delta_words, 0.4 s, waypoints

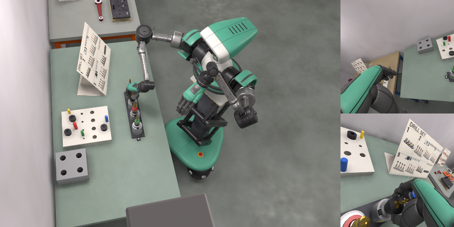R -108 1698 1156, -1 100 0, -80 -1 59, 31, tips 8 23 123, 26 69 125, 6 69 125, -10 43 56, -22 42 51. L 183 1294 855, 0 100 0, 74 0 67, 96, tips 15 12 123, 21 -106 124, 4 -106 125, -13 -107 122, -28 -104 102. Base. Camera 1834, 7 85 52, 100 -8 0

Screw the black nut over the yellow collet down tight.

R down 1 cw 2 tipright 1 close 17t520542481i494474491m500481492r500500500l501500501 L left 1 B500500500
